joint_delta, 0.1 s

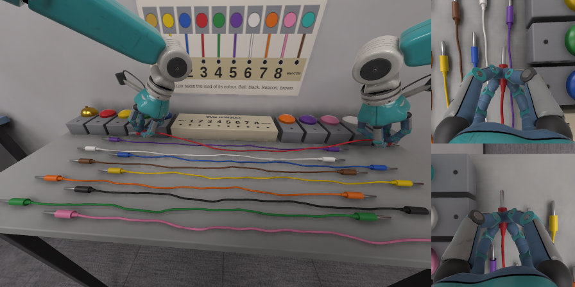R joints 78 55 -100 83 72 -85 -81, 497 -435 62, -4 -56 -83, -66 64 -40, 7, tips 0 -6 120, 6 0 121, 0 15 121, -16 0 122. L joints 89 21 -108 61 84 -85 -82, 549 210 60, 6 55 -83, 77 50 39, 7, tips 0 5 121, 6 0 121, 0 -15 122, -16 0 121. Torso joints 429. Base. Head 0 35. Camera 165 0 279, 82 0 -57, 0 -100 0

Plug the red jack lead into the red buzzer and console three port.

R500500500500500500500493t500510494i483500488m500483490r519500490 L499500500499500500500493t500490493i484500489m500517490r514500493 B500500500
